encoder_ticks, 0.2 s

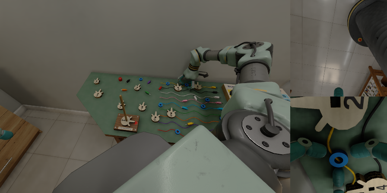R joints 86 73 -118 67 -97 71 54, 414 -626 0, 0 0 -100, -13 99 0, 37, tips 0 -27 133, 23 13 133, -23 13 133. L joints 125 54 -94 126 -101 120 -58, 347 240 340, 0 0 -100, 0 -100 0, 142, tips 0 82 147, 71 -41 147, -71 -41 147. Torso joints 328. Base. Head -34 50. Camera 88 -44 598, 53 -36 -77, -56 -83 0
3025,2876,710,2806,941,2857,2660,37,0,-27,133,23,13,133,-23,13,133,3466,2662,978,3477,902,3418,1386,142,0,82,147,71,-41,147,-71,-41,147,328,0,0,2048,1658,2620

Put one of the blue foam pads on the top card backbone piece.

3024,2875,710,2805,941,2856,2660,27,0,-23,133,19,11,133,-19,11,133,3466,2662,978,3477,902,3418,1386,142,0,82,147,71,-41,147,-71,-41,147,328,0,0,2048,1658,2620
